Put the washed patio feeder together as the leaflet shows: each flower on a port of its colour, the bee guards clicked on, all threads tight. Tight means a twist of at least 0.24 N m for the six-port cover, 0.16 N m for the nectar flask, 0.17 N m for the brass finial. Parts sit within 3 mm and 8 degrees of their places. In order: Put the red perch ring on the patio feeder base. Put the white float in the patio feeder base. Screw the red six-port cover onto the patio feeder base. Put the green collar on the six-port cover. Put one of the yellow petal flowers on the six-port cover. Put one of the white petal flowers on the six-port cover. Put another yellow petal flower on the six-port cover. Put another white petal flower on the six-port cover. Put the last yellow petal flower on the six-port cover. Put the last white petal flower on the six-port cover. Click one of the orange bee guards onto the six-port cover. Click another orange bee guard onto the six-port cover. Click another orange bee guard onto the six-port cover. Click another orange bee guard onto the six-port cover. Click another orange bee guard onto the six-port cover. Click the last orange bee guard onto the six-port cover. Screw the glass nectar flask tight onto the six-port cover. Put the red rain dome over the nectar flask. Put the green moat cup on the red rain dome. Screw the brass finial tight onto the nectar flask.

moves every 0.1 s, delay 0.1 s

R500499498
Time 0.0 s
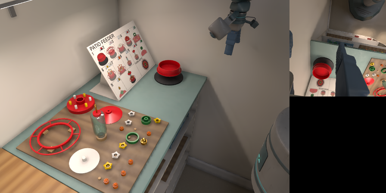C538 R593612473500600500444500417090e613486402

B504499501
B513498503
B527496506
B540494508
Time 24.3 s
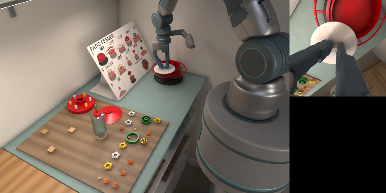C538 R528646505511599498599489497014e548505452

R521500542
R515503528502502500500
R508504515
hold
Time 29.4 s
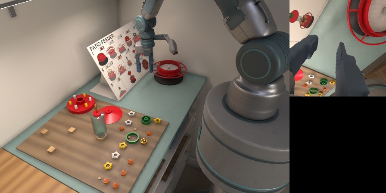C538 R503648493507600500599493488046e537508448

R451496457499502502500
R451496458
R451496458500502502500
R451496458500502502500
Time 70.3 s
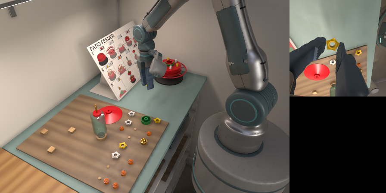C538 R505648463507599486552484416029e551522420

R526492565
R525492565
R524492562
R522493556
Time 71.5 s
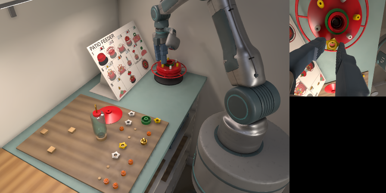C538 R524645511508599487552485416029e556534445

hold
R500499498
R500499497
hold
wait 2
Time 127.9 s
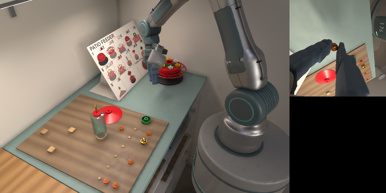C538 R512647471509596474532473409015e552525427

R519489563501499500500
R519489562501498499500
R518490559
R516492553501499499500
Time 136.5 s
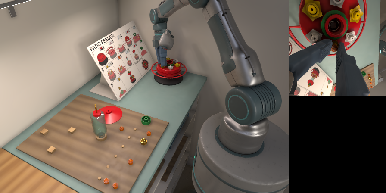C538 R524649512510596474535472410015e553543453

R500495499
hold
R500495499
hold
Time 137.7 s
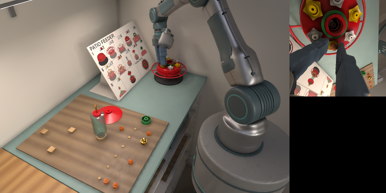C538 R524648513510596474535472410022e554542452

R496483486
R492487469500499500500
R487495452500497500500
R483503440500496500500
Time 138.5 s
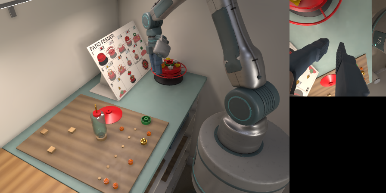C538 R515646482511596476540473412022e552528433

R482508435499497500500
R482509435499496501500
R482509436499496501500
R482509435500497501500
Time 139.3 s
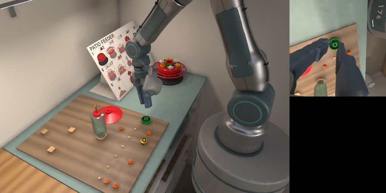C538 R500654428513597479548475416022e547521409

R482509436499497500500
R482509436499497501500
R482509436499497501500
R482509436499497501500
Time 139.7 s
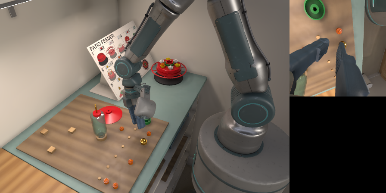C538 R493658401515597480552475418022e541521398

R482508442499497501500
R485507449499497501500
R490507464
R495507477
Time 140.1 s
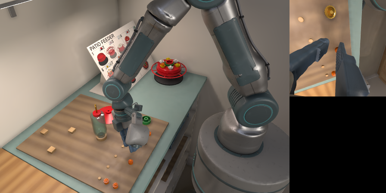C538 R486662377515597481556476421022e534524387

R497504490
hold
hold
R501499500
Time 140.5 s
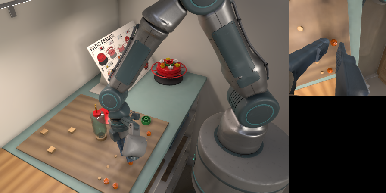C538 R484664371515597480556475421022e532525385

hold
hold
R502499501
hold
hold
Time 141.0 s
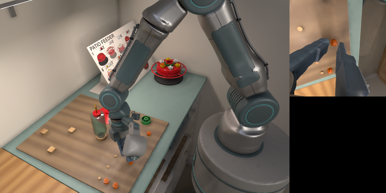C538 R484664371515597480556475421022e532525385

hold
R502506499
R504513498
R504517498
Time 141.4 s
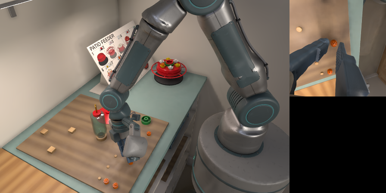C538 R485666370515597480556475421022e531526385

R503514499
R502508500
hold
hold
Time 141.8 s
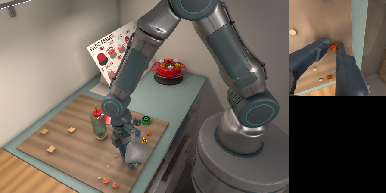C538 R485671370515597480556475421022e527528384

R502500500500499500500
R502500500500499500493
hold
hold
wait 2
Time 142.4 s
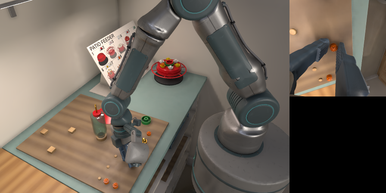C538 R485671370514597480557476422022e527528384

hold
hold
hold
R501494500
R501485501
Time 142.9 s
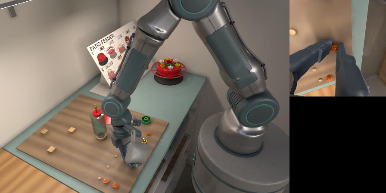C538 R485671370515597480557475422016e527528384

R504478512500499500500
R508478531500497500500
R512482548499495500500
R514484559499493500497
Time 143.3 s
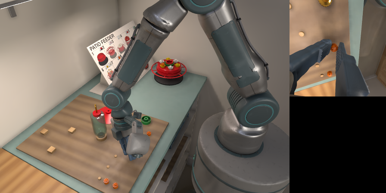C538 R487664376515597480559475423017e533525387

R514485563500492500500
R514486564501492499500
R515486563501493499500
R515486564501493499500
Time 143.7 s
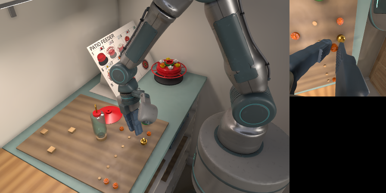C538 R492658401517597480567474430016e539522398

R515485564502492500500
R514486564502492500500
R514486563501492499500
R514486564501492499500
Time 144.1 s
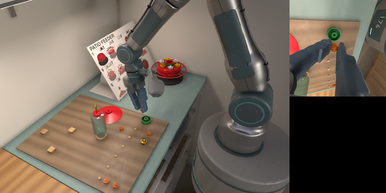C538 R497653424518597482573474436016e544522408

R514486564501492499500
R515485564501493499500
R514485564501493499500
R514486564501492499500
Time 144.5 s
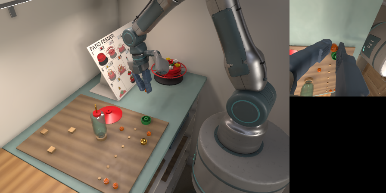C538 R503647454521596484580474446016e546524418

R514487563501492499500
R515488563501492500500
R516489563502493500500
R518491564502493500500
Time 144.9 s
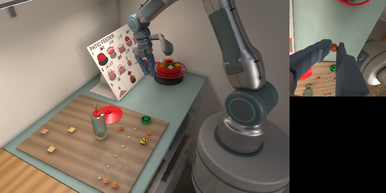C538 R509642481523596486585473455016e547528429

R520495563501493499500
R522500562501493499500
R524504557501494499500
R524506550501495500500
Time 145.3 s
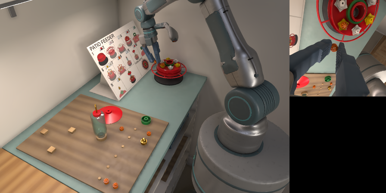C538 R517640508524596489589473463016e548536443

R519508539501496500500
R513508525
R506507512502498500500
R502503504
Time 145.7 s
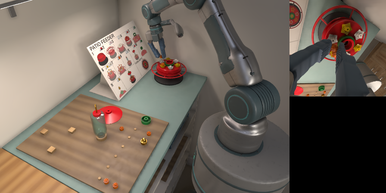C538 R525643525525596490591473468016e550544453

hold
hold
hold
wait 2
R500498497
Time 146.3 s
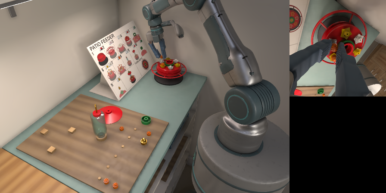C538 R525644526525596491591474469016e550545454

hold
hold
hold
R500503498500500499500
R500506498500500498500
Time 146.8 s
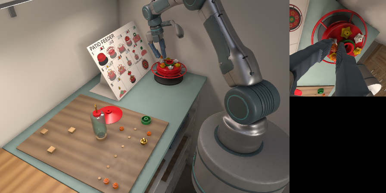C538 R525644526525596492591474469016e550545453

R500507498
R500506498
R501505498
R501504498
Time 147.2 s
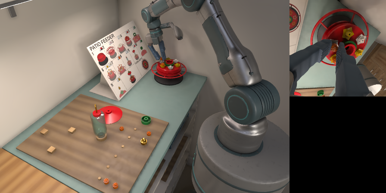C538 R525647526527596491591472469016e549546454

R500502499
R500500499
hold
hold
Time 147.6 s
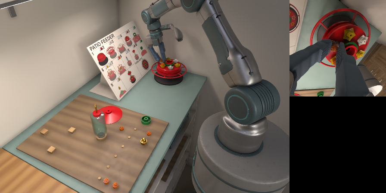C538 R525649526527596491591472469016e549547455

R500503498500500500494
R500508498
R500512498500500500494
R500515498
hold
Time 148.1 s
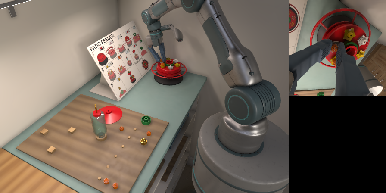C538 R525649526527596492591472469016e548547455

R500513499
R500507498
R500500498
R500497498
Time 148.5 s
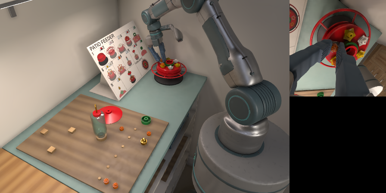C538 R525649526527596492591472469015e548547455

R500495498
R500494498
hold
hold
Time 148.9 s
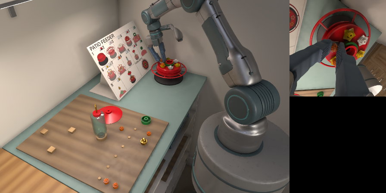C538 R525649526527596491591471469016e549547455

R500495499501500500510
R500495499501500500506
hold
R500497499500500501500
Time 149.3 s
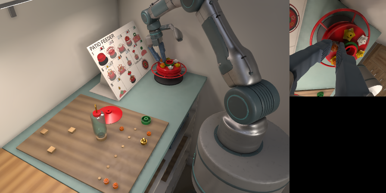C538 R525649526528596492591471469017e549546454

R499496499
R499489499
R496483491
R493483478500498500500
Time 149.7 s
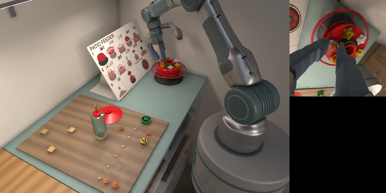C538 R525646526527596492591472469022e549546454

R488489461500496500500
R485498447500495500500
R483504438500494500500
R483506436500494500500
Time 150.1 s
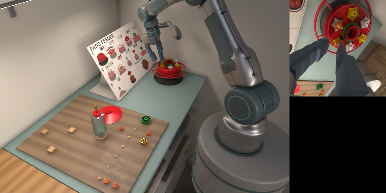C538 R520642512527596493592472473022e548537444

R482506436499494501500
R482507437499494501500
R482507437499494501500
R482507437499494500500
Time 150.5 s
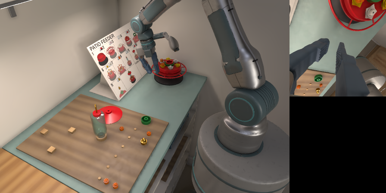C538 R513646485527596496594473482022e547528429

R482506436499494500500
R482506436499494501500
R482506437499494501500
R482506437499494501500
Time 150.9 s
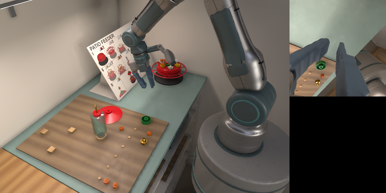C538 R505649459527596499596473490022e545524416

R482507437499494501500
R482507437499494501500
R482507437499495500500
R481507437499495500500
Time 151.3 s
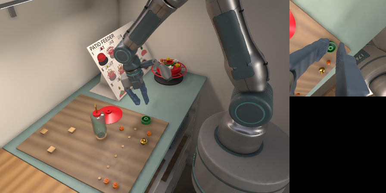C538 R498652433527596501596473499022e542522405

R481507438499494501500
R482507437498494501500
R482506437498494501500
R481506438499494501500
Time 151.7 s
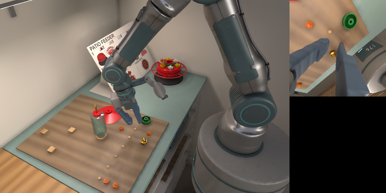C538 R490655406526596504596473507022e537523394

R481507438499494501500
R481507437498494501500
R481507437498494501500
R481507438499494501500
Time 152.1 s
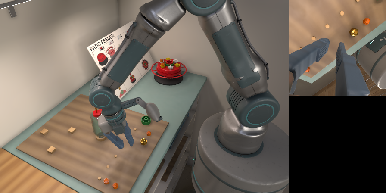C538 R483658380525597506595474516022e531526381

R482507441499495500500
R484505446498495500500
R488505458498496501500
R493506472
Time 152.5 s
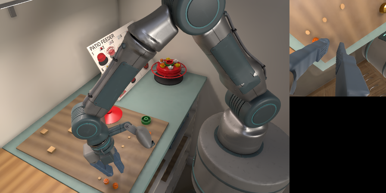C538 R475661355525596508594474524022e525532369

R496506485499499501500
hold
hold
hold
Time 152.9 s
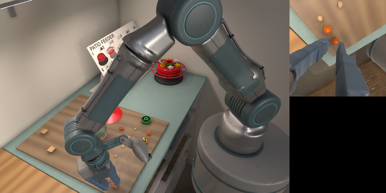C538 R473664347524597508593475526022e523535364

hold
R501499500
hold
R502499501
R502499502
hold
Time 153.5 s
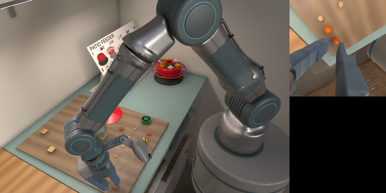C538 R473664347524597507593475526022e523535365

hold
hold
R504506500
R507514501
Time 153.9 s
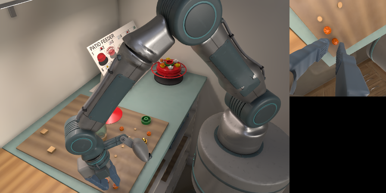C538 R473664348524597507593475526022e523535365

R507518501
R505515501
R503508501
hold
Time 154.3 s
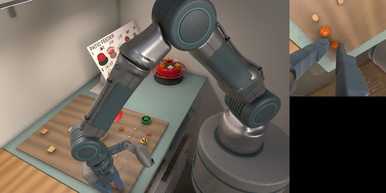C538 R475671348524597507593475526021e520537364

hold
R502500500500500499493
hold
hold
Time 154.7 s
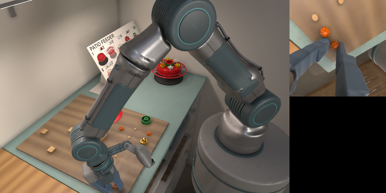C538 R475671348524597507593475526021e520537364

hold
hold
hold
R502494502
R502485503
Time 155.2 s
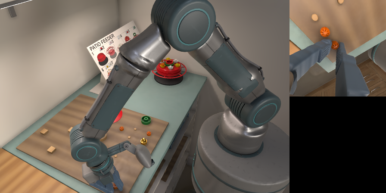C538 R475671348524597507593475526016e520537364

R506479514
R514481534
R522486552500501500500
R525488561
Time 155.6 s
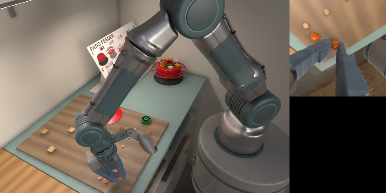C538 R479664357524597507593475526016e524532368

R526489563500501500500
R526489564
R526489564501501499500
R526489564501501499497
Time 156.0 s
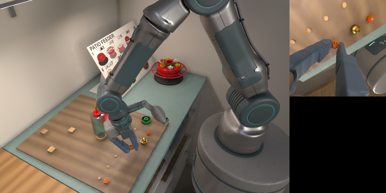C538 R489660384524597505594475525017e533525382

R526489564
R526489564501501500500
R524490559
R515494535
